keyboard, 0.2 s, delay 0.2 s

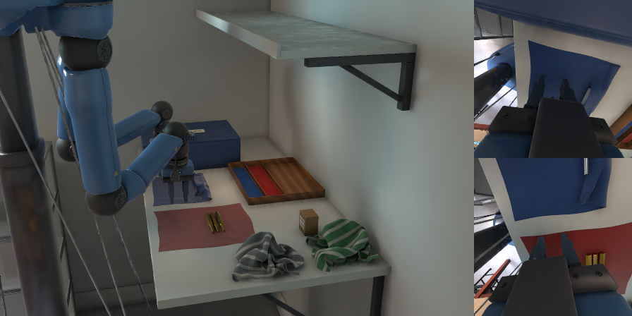R -193 664 1421, -3 99 14, 97 0 23, 33. L -263 665 1646, 0 100 1, 97 0 22, 33. Base. Camera 709, 0 35 94, 100 1 0

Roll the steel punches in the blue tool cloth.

R> a16 f3 w15 i1 x4 L> a9 f5 w3 x4
